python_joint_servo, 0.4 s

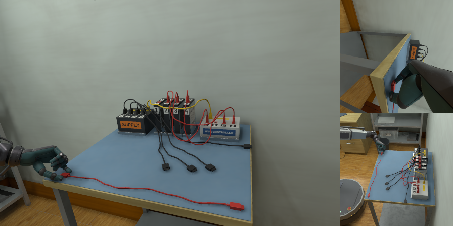R joints -43 66 145 -64 -78 46, 579 240 11, 1 -80 -60, 100 1 1, 8, tips 13 28 122, 15 67 123, 7 36 87, -9 31 78, -18 32 70. Torso joints 700. Base. Camera 162 -329 386, 88 35 -31, 34 -94 -9
arm.servo_j([-0.751, 1.146, 0.145, -1.116, -1.361, 0.805])
arm.gripper.move(0.008)
arm.move_thumb(0.013, 0.028, 0.122)
arm.move_index(0.015, 0.067, 0.123)
arm.move_middle(0.007, 0.036, 0.087)
arm.move_ring(-0.009, 0.031, 0.078)
arm.move_little(-0.018, 0.032, 0.070)
torso.move(0.700)
base.move(0.000, 0.000, 0.000)

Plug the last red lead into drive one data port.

arm.servo_j([-0.748, 1.146, 0.142, -1.110, -1.341, 0.810])
arm.gripper.move(0.001)
arm.move_thumb(0.015, 0.034, 0.121)
arm.move_index(0.016, 0.062, 0.122)
arm.move_middle(0.007, 0.036, 0.086)
arm.move_little(-0.017, 0.032, 0.070)
